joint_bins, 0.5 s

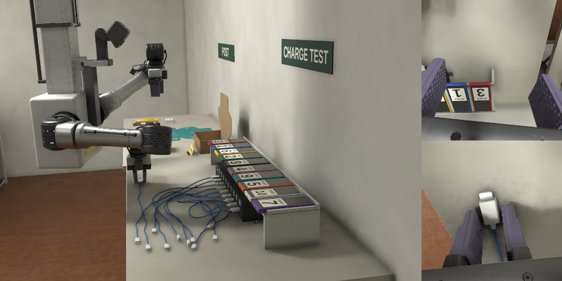R joints 89 16 -104 135 -103 74 21, 274 2 19, -2 10 -99, 99 15 0, 25. L joints 122 51 -79 124 128 -107 81, 330 207 347, 0 0 -100, 0 100 0, 94. Torso joints 258. Base. Camera 685 -1866 613, -6 97 -23, 100 5 -3

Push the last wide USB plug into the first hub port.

127 128 126 128 126 127 128 0 128 128 128 128 128 128 128 255 128 128 128 128
